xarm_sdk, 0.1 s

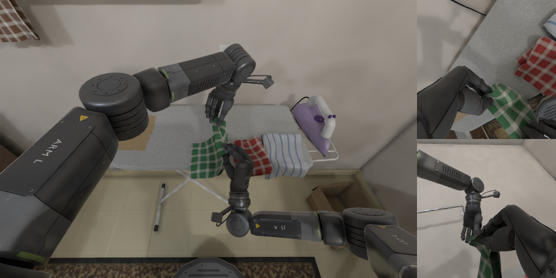R 435 -56 1027, 89 44 10, 18 -55 81, 0, tips 16 39 125, 21 52 126, 3 48 126, -13 47 122, -27 49 109. L 539 -38 1041, -41 24 -88, -91 -5 41, 0, tips 15 -39 124, 22 -52 126, 4 -54 125, -12 -47 122, -28 -51 109. Base. Head 0 49. Camera 71 -2 1485, 66 0 -75, 0 -100 0
right.set_servo_cartesian([434.7, -55.9, 1027.4, 82.8, -35.0, 120.5])
right.set_gripper_position(0)
right.move_thumb(15.5, 39.1, 125.4)
right.move_index(21.4, 51.6, 126.0)
right.move_middle(2.9, 47.8, 126.4)
right.move_ring(-12.8, 46.6, 121.8)
right.move_little(-27.2, 48.7, 109.4)
left.set_servo_cartesian([538.9, -38.3, 1040.9, 155.2, 13.7, -93.3])
left.set_gripper_position(0)
left.move_thumb(15.0, -39.0, 124.0)
left.move_index(21.8, -52.4, 126.0)
left.move_middle(3.7, -53.7, 125.4)
left.move_ring(-12.3, -46.6, 121.6)
left.move_little(-27.8, -51.2, 108.8)
base.move(0.0, 0.0, 0.0)
head.move(0.0, 48.6)

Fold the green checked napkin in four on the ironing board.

right.set_servo_cartesian([435.3, -55.2, 1008.1, 84.8, -32.2, 119.4])
right.move_thumb(17.0, 58.0, 118.8)
right.move_index(20.1, 41.4, 122.3)
right.move_middle(4.1, 42.6, 123.5)
right.move_ring(-12.8, 47.3, 121.7)
right.move_little(-27.2, 49.4, 109.4)
left.set_servo_cartesian([540.0, -39.4, 1022.4, 155.2, 12.3, -93.3])
left.set_gripper_position(1)
left.move_thumb(16.0, -45.0, 121.7)
left.move_index(20.1, -46.2, 123.8)
left.move_middle(4.3, -51.5, 124.2)
left.move_ring(-12.3, -47.0, 121.6)
left.move_little(-27.8, -51.9, 109.5)
base.move(0.0, -0.1, 0.0)
head.move(0.0, 48.5)
